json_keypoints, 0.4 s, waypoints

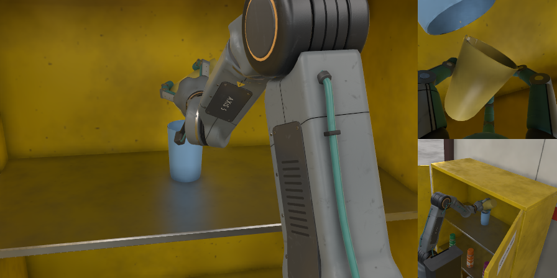R 124 -652 225, -2 -100 0, 58 -1 81, 85, tips 0 -63 146, 35 28 146, -35 26 146. Camera 263 258 459, -18 -91 -37, -98 19 2
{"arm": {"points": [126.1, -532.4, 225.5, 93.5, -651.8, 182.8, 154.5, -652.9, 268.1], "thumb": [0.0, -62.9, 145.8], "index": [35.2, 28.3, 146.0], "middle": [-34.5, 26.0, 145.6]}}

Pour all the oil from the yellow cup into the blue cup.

{"arm": {"points": [125.3, -532.5, 225.4, 97.3, -652.1, 188.9, 149.1, -652.9, 262.4], "thumb": [0.0, -42.3, 145.4], "index": [24.7, 14.8, 143.4], "middle": [-25.1, 14.8, 143.1]}}
